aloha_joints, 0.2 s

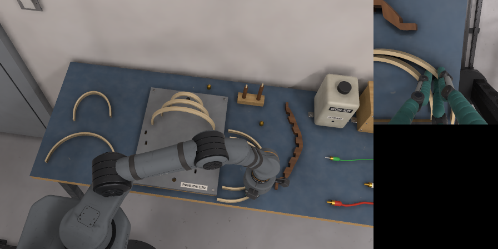R joints 18 56 66 73 -13 49 141, 337 -485 6, 0 1 -100, -74 -68 0, 14. Torso joints 848. Base. Camera -140 -319 1400, 46 7 -88, 15 -99 0
[0.310, 0.976, 1.149, 1.268, -0.223, 0.849, 2.461, 0.11, 0.848, 0.000, 0.000, 0.000]

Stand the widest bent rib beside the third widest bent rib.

[0.301, 0.991, 1.090, 1.299, -0.222, 0.874, 2.434, 0.00, 0.848, 0.000, 0.000, 0.000]
